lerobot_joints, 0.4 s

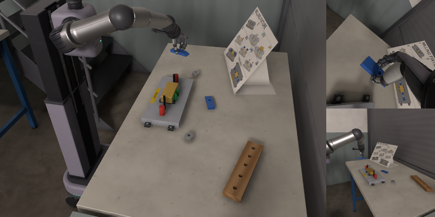R joints 115 8 60 93 -76 -28 19, 471 169 1014, 1 0 -100, 46 89 0, 24, tips 12 19 104, 21 56 105, 6 57 105, -8 35 47. Torso joints 824. Base. Camera 749 -1165 1700, -21 76 -61, 97 24 -4
{"j1.pos": 115.4, "j2.pos": 7.8, "j3.pos": 59.7, "j4.pos": 93.1, "j5.pos": -76.4, "j6.pos": -28.5, "j7.pos": 18.6, "grip.pos": 30, "thumb_x.pos": 12.3, "thumb_y.pos": 19.3, "thumb_z.pos": 104.4, "index_x.pos": 20.7, "index_y.pos": 56.0, "index_z.pos": 105.4, "middle_x.pos": 5.8, "middle_y.pos": 56.7, "middle_z.pos": 105.0, "ring_x.pos": -8.4, "ring_y.pos": 35.2, "ring_z.pos": 47.3, "t1.pos": 823.8, "forward.pos": 0.0, "left.pos": 0.0, "turn_left.pos": 0.0}

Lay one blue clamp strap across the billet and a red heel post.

{"j1.pos": 129.2, "j2.pos": 8.5, "j3.pos": 49.4, "j4.pos": 104.2, "j5.pos": -90.4, "j6.pos": -25.5, "j7.pos": 55.8, "grip.pos": 12, "thumb_x.pos": 14.5, "thumb_y.pos": 42.3, "thumb_z.pos": 97.3, "index_x.pos": 18.7, "index_y.pos": 42.7, "index_z.pos": 101.5, "middle_x.pos": 4.6, "middle_y.pos": 46.6, "middle_z.pos": 101.4, "ring_x.pos": -8.4, "ring_y.pos": 36.0, "ring_z.pos": 46.6, "t1.pos": 823.9, "forward.pos": 0.1, "left.pos": 0.1, "turn_left.pos": 0.0}
